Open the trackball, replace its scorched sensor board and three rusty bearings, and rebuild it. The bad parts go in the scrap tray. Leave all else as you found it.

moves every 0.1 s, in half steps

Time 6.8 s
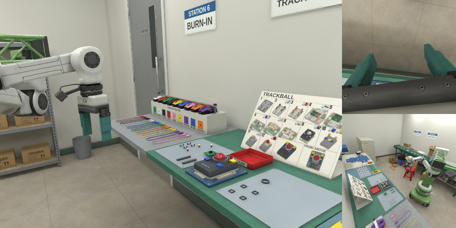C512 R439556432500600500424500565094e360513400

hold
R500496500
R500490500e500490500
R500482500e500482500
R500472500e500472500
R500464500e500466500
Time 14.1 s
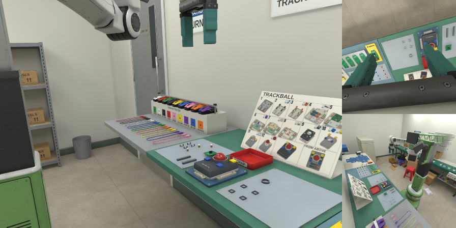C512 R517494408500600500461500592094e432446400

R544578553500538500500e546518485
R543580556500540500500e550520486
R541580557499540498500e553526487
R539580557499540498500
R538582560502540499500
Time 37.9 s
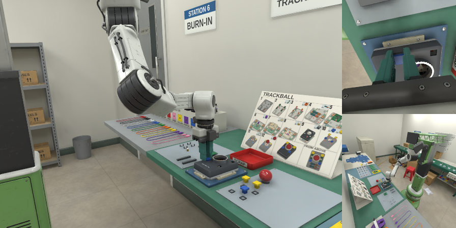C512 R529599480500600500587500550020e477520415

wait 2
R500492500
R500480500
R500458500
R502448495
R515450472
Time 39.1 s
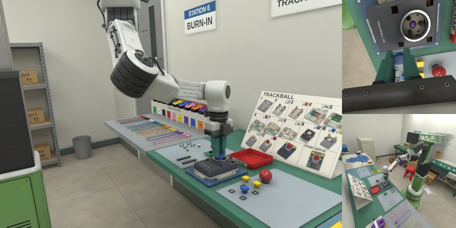C512 R539588461500600500587500550020e476508407

R541536420e500492496
R537546428e505500502
R527554445
R517558467
R507552486
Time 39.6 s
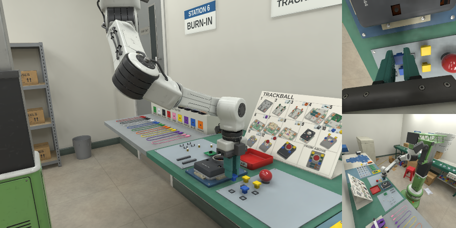C512 R547602445500600501587500550020e476509408

R502538495
R500522500
R500510500500500500510
R500502500500500500507
hold
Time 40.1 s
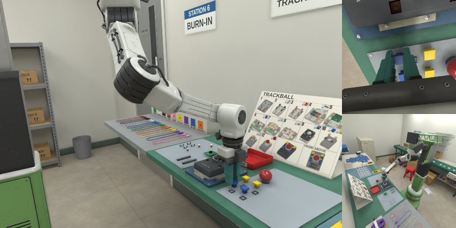C512 R547606445500600500587500550020e477512410

hold
hold
hold
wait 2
R500486500
R499472503500500500491
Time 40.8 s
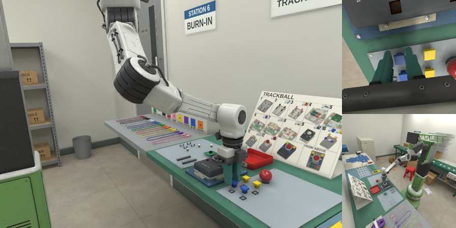C512 R547605445500600500587500550027e477512410

R496456510
R490446524e501476487
R481446549e502480490
R474452569
R469466582
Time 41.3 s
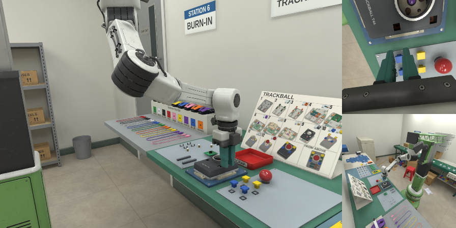C512 R544593454500600500587500550018e476508407

R466480585
R469500578
R475516565
R486530538e511524517
R494538516
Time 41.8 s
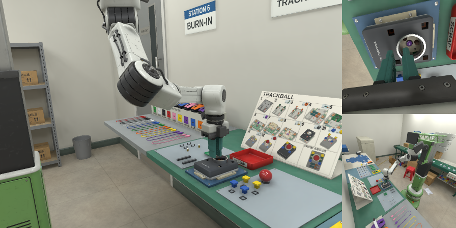C512 R537593471500600500587500550018e479515412

R500534500
R500522500500500500482
R500512500
R500506500
hold
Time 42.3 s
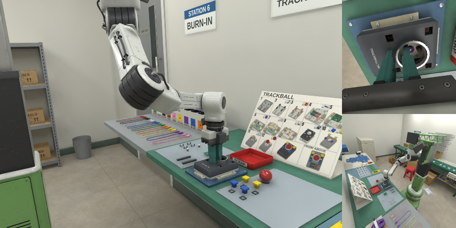C512 R537599472500600500587500550018e479517413

hold
hold
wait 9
R500494500
R500488500
R500482500
